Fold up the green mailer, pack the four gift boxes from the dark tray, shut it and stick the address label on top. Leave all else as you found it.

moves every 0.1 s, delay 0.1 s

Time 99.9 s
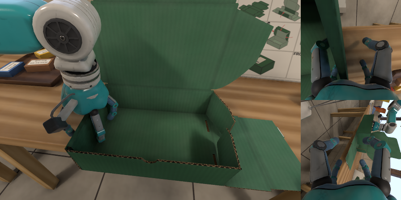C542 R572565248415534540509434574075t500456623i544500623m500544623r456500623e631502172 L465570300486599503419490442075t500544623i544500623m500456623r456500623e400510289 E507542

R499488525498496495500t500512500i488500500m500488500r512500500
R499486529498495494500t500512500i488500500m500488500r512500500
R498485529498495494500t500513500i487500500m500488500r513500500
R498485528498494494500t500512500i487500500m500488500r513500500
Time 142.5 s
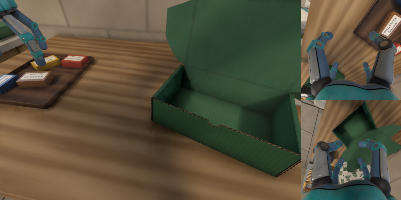C542 R540486302500600500538500593055t500466623i534500623m500535623r466500623e603448277 L431536316501600500406501535107t500560623i560500623m500439623r440500623e368481275 E507542

L500499500500500500500 B496497422
R501499500 B495495425
B495493430
B495490437
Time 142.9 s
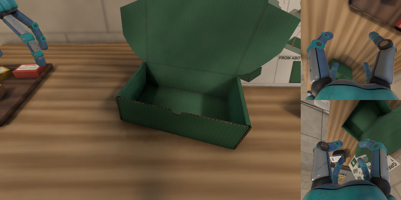C542 R541486302500600500538500593055t500466623i534500623m500535623r466500623e603448277 L432536316501600500407501536107t500560623i560500623m500439623r440500623e368481275 E507542

B496488444
R499499500 B496486450
B497485461
L499498498 B499483470
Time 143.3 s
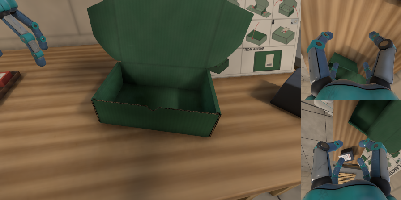C542 R540486302500600500538500593055t500466623i534500623m500535623r466500623e604448275 L431536316500600500407500535107t500560623i560500623m500439623r440500623e369481277 E507542

B501482481
hold
R499498499 L499499499
hold
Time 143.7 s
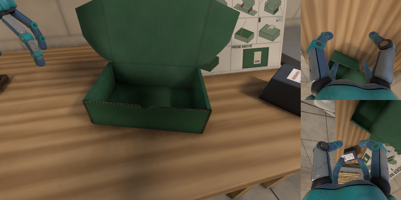C542 R540486302500600500538500593055t500466623i534500623m500535623r466500623e604448273 L431536316501600500407501536107t500560623i560500623m500439623r440500623e369481277 E507542

hold
L500499499
hold
hold
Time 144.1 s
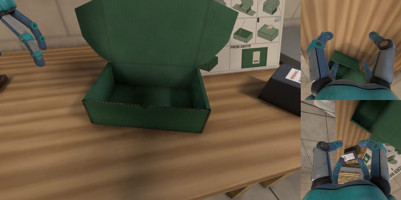C542 R540486302500600500538500593055t500466623i534500623m500535623r466500623e604448274 L431536316501600500407501535107t500560623i560500623m500439623r440500623e369481278 E507542

hold
R524502499 L476496501500490500500 B500500500
R548506498 L452494503500481500500
R558506495 L444492500501478500500
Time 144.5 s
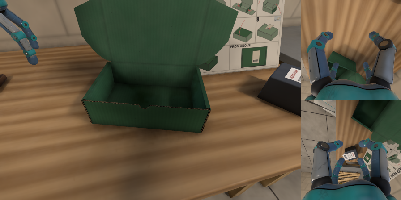C543 R548487302500600500538500593055t500466623i534500623m500535623r466500623e607448272 L424535316501600500403501526107t500560623i560500623m500439623r440500623e367480275 E507542

R557507499 L442493502500477500500
R556508502 L442495504500477500500
R556508500 L443494503500477500500
R556507497 L444493501500477500500
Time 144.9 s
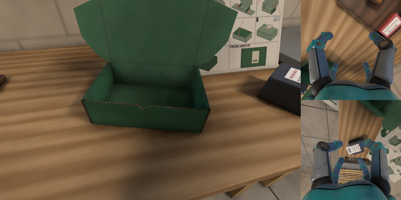C542 R572491302500600500538500593055t500466623i534500623m500535623r466500623e624452257 L399533318501600500400501492107t500560623i560500623m500439623r440500623e357471261 E507542

R553506497 L444493502500477501500
R533503498 L445493504500478501500
R512500499 L445494505500478500500
L445494504501478500500
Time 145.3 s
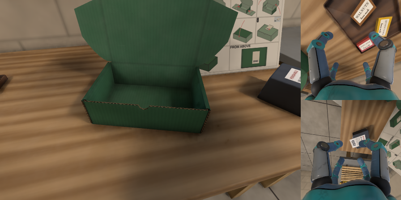C542 R590493301500600500538500593055t500466623i534500623m500535623r466500623e633454245 L375531320500600500409500458107t500560623i560500623m500439623r440500623e353464253 E507542

R499498498 L448494503501479501500
R500499498 L469495502500487501500
L490498500
hold
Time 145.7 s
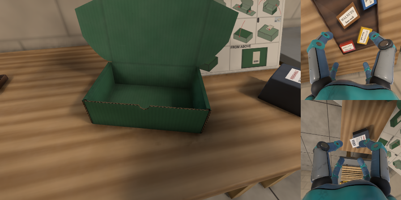C542 R590493301500600500538500593055t500466623i534500623m500535623r466500623e633454245 L358529322500600500422500437107t500560623i560500623m500439623r440500623e353463251 E507542

L500499499500500500500
hold
L501501498500498500500t500501500i502500500m500499500r498500500
L502514491500491500500
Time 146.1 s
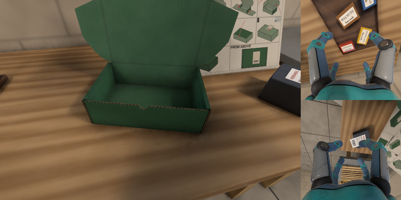C542 R590493301500600500538500593055t500466623i534500623m500535623r466500623e633454245 L358530322500600500422500437107t500560623i560500623m500439623r440500623e353463251 E507542

L501528481500483500500t500501500
L501534477501479500500
L502535476501479500500
L502535477500479500500
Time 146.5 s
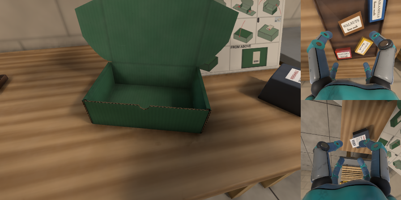C542 R590493301500600500538500593055t500466623i534500623m500535623r466500623e633454245 L358542314500600500441500419109t500561623i562500624m500439623r438500624e352462247 E507542

L502535478500479500500
L502533481500483500500
L501532485500487500500
L500530491500493500500e500513504
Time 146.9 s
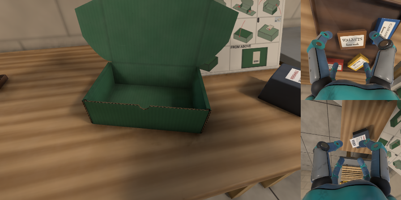C542 R590493301500600500538500593055t500466623i534500623m500535623r466500623e633454245 L359557305500600500466500406109t500562623i562500624m500439623r438500624e351464244 E507542

L500528496500497500500
L500522500
L500517499
L500508499
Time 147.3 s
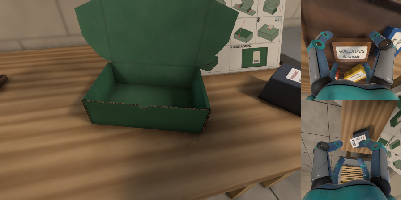C542 R590493301500600500538500593055t500466623i534500623m500535623r466500623e633454245 L359569304500600500470500404109t500562623i562500624m500439623r438500624e351471246 E507542

L500502499
hold
hold
Lt500494500i496500500m500506500r504500500
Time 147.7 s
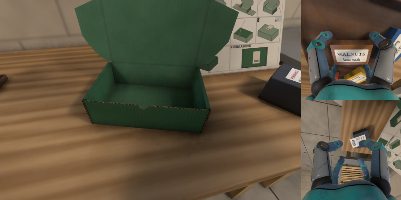C542 R590493301500600500538500593055t500466623i534500623m500535623r466500623e633454245 L359571304500600500470500405109t500562623i562500624m500439623r438500624e351473247 E507542

hold
hold
Li496500500m500506500r504500500
Li496500500m500506500r504500500
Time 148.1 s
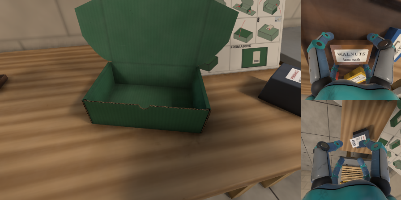C542 R590493301500600500538500593055t500466623i534500623m500535623r466500623e633454245 L359571304500600500470500405098t500556623i558500623m500444623r442500623e351473247 E507542

Lt500499500i496500500m500506500r504500500
Lt500498500i496500500m500506500r504500500
Lt500497500i496500500m500506500r504500500
Lt500497500i496500500m500506500r504500500
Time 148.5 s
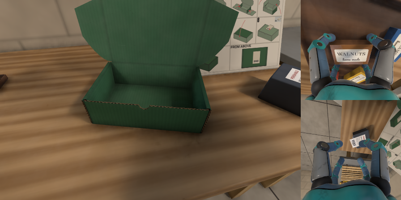C542 R590493301500600500538500593055t500466623i534500623m500535623r466500623e633454245 L359571304500600500470500405090t500554623i553500623m500451623r446500623e351473247 E507542

Lt500496500i496500500m500505500r504500500
Lt500496500i501500500m500501500r504500500
Lt500496500i501500500r504500500
Lt500501500r505500500
Lr505500500
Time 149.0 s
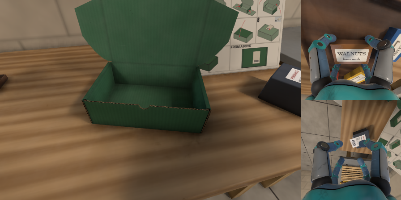C542 R590493301500600500538500593055t500466623i534500623m500535623r466500623e633454245 L359571304500600500470500405084t500550623i552500623m500453623r452500623e351473247 E507542

Lt500498500i498500500m500503500r502500500
Lt500493500i491500500m500509500r507500500
Lt500489500i486500500m500514499r513500499
Lt500490499i485500499m500515498r515500498
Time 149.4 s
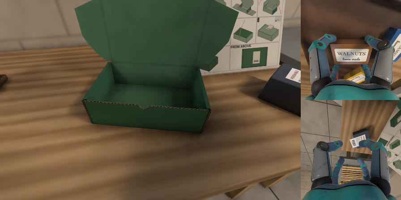C542 R590493301500600500538500593055t500466623i534500623m500535623r466500623e633454245 L359570304500600500470500405081t500550623i551500623m500455623r454500623e351473247 E507542

L500490500
L500475500
L504462503500501500500
L511456509500502500500
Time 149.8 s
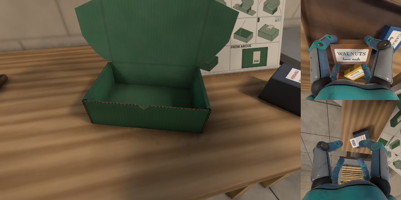C542 R590493301500600500538500593055t500466623i534500623m500535623r466500623e633454245 L359564304500600500470500405079t500549623i550500623m500456623r455500623e351469246 E507542

L522459518500504500500
L535470527500506500500
L545478527500507500500
L551480521500507499500
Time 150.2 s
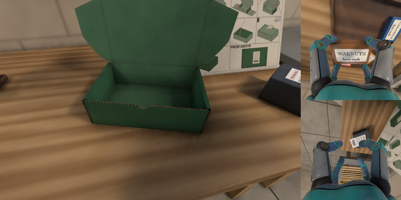C542 R590493301500600500538500593055t500466623i534500623m500535623r466500623e633454245 L371549313500600500463500407079t500549623i550500623m500456623r455500623e352465248 E507542

L555479513500508499500
L556478508500508500500
L556479506500507500500
L557481504500507500500e514510528
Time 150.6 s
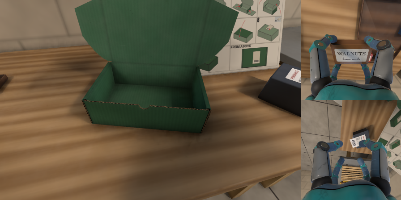C542 R590493301500600500538500593055t500466623i534500623m500535623r466500623e633454245 L395540319500600500453500412079t500549623i550500623m500456623r455500623e355471258 E507542

L558483502500508500500e518511531
L559485502500508500500e523513535
L560488502500507499500e527514536
L560492501499507499500
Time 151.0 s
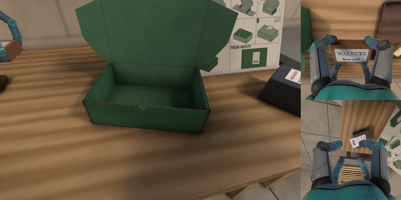C542 R590493301500600500538500593055t500466623i534500623m500535623r466500623e633454245 L421533320500600500443500418079t500549623i550500623m500456623r455500623e363476271 E507542

L560496501500508500500
L560501501500508500500
L560504501500508500500
L559507501500508500500
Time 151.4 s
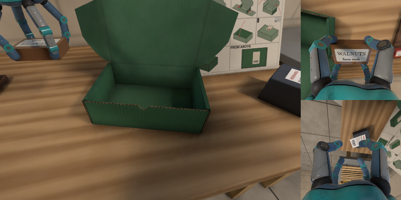C542 R590493301500600500538500593055t500466623i534500623m500535623r466500623e633454245 L447533320500600500434500425079t500549623i550500623m500456623r455500623e379483287 E507542

L558511501500507499500
L557515502500507499500
L556519503501508500500
L555522504501508500500
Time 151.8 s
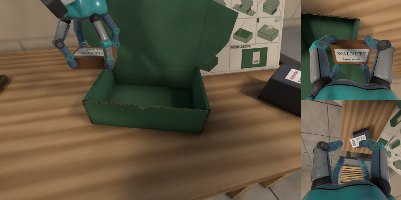C542 R590493301500600500538500593055t500466623i534500623m500535623r466500623e633454245 L472539321500600499426500433079t500549623i550500623m500456623r455500623e400489297 E507542

L542517503500506500500
L519508500m499513498
L503500499501500499500m499513498
L499498499m499513498
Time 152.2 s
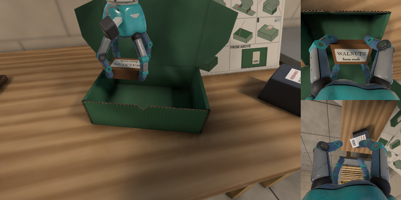C542 R590493301500600500538500593055t500466623i534500623m500535623r466500623e633454245 L486545322499600500421499439079t500549623i550500623m500456623r455500623e417493300 E507542

Lm499513498
L500507499m498513498
L500521498m498513498
L500532497t500491500m498513498
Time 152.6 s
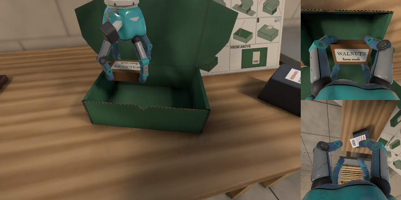C542 R590493301500600500538500593055t500466623i534500623m500535623r466500623e633454245 L487548322500600500421500438079t500549623i550500623m500456623r455500623e417494300 E507542

L500535498m498513498e503514496
L500534499m498513498
L500532500m498513498
L499527499m498513498
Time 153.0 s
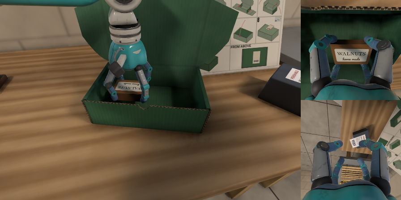C542 R590493301500600500538500593055t500466623i534500623m500535623r466500623e633454245 L487563321500600500421500438079t500549623i550500623m500456623r455500623e418500298 E507542

L499518499m498513498
L500509499m498513498
L500503499m498513498
Lm498513498
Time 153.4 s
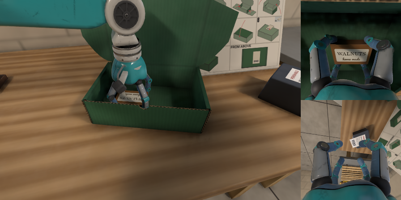C542 R590493301500600500538500593055t500466623i534500623m500535623r466500623e633454245 L487570322500600500421500438079t500549623i550500623m500456623r455500623e419505296 E507542

Lm498513498
Lm498513498
Lt500495500i493500500m499507500r506500500
Lt500499500i499500500m500500501r500500501
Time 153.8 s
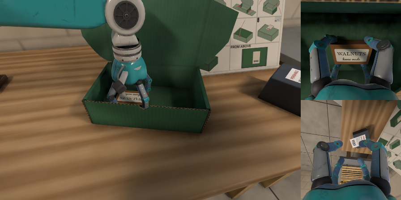C542 R590493301500600500538500593055t500466623i534500623m500535623r466500623e633454245 L487570322500600500421500438079t500549623i550500623m500456623r455500623e419505296 E507542

L500494499t500502500i501500500m500499500r499500500
L500486499t500503500i503500500m500498500r498500500
L500473500t500504500i504500500m500497499r497500499
L500459499t500508500i508500500m500489500r490500500
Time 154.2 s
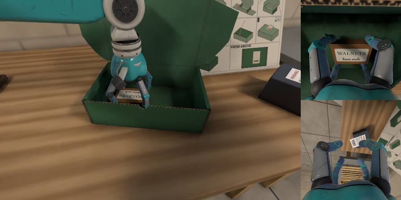C542 R590493301500600500538500593055t500466623i534500623m500535623r466500623e633454245 L487567321500600500421500438084t500552623i552500623m500454623r453500624e419503297 E507542

L499449499i508500500m500488500r490500500
L495448499t500503500i503500500m500492500r493500500
L481457500499498500500i499500500
L461474501499495500500t500499500
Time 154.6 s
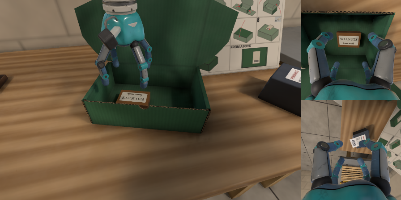C542 R590493301500600500538500593055t500466623i534500623m500535623r466500623e633454245 L485546321501600500421501438101t500558623i559500623m500443623r444500623e416495300 E507542

L446489501500493500500t500499500
L441497500500493500500e449492484
L441500500500493500500
L441500501500493501500
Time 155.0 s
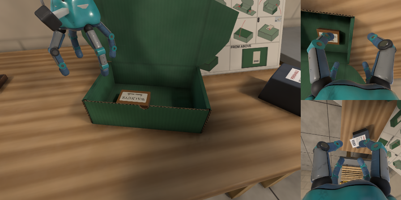C542 R590493301500600500538500593055t500466623i534500623m500535623r466500623e633454245 L462542322501600500428501431100t500557623i557500623m500443623r443500623e397490296 E507542

L440499501500493501500
L439499501500493500500
L440499500500493500500
L440500500500493500500
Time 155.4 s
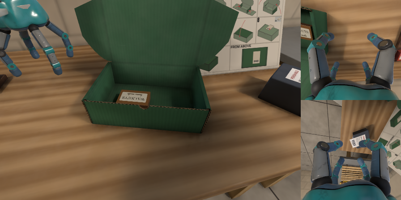C542 R590493301500600500538500593055t500466623i534500623m500535623r466500623e633454245 L435543323500600500436500423100t500557623i557500623m500443623r443500623e377486284 E507542

L440500501500493500500
L440499501500493500500
L440499501500493500500
L440499501500492501500
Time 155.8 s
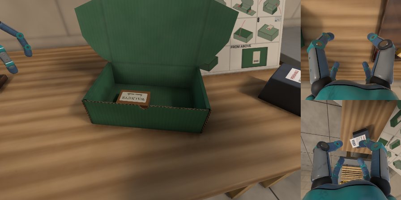C542 R590493301500600500538500593055t500466623i534500623m500535623r466500623e633454245 L409543324501600500445500417100t500557623i557500623m500443623r443500623e363480271 E507542

L441500500500492501500
L441499500500493500500
L440499501501493500500e491486483
L440499501501493500500e494489488
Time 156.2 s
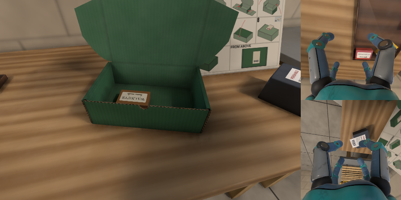C542 R590493301500600500538500593055t500466623i534500623m500535623r466500623e633454245 L383543325500600500454500411100t500557623i557500623m500443623r443500623e357474261 E507542

L441499500500493500500e496495490
L441500500500493500500e497498494
L441500501500493501500
L440499501500493501500
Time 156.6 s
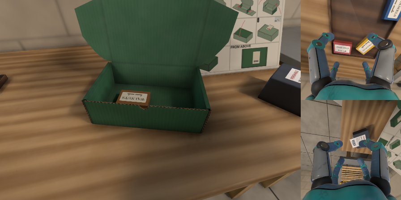C542 R590493301500600500538500593055t500466623i534500623m500535623r466500623e633454245 L357544326501600500464500407100t500557623i557500623m500443623r443500623e354471256 E507542

L455499500500494500500
L479500499
hold
hold
